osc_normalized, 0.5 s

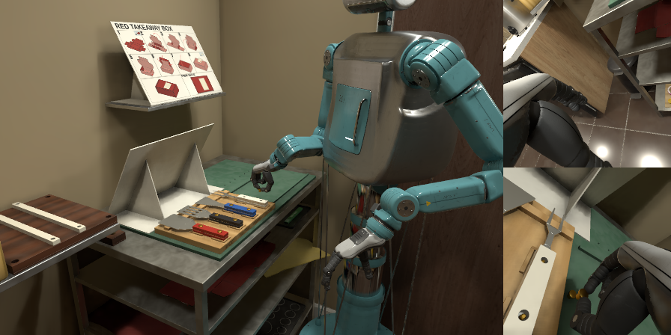R 340 -179 919, 4 -7 -100, 44 -89 8, 1, tips 18 34 106, 18 57 108, 7 44 68. L 270 330 885, 0 0 -100, -100 0 0, 96, tips 15 12 123, 21 -106 124, 4 -106 125. Base. Camera 699 999 1432, -25 -91 -32, -96 26 0

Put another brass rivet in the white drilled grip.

[0.105, 0.015, 0.136, -0.071, 0.062, 0.357, 1.00, 0.000, 0.000, 0.000, 0.000, 0.000, 0.000, 0.000, 0.000, 0.000, 0.000, 0.000, 0.000, 0.000, 0.000, 0.000, -1.00, 0.000, 0.000, 0.000, 0.000, 0.000, 0.000, 0.000, 0.000, 0.000, 0.000, 0.000, 0.000]
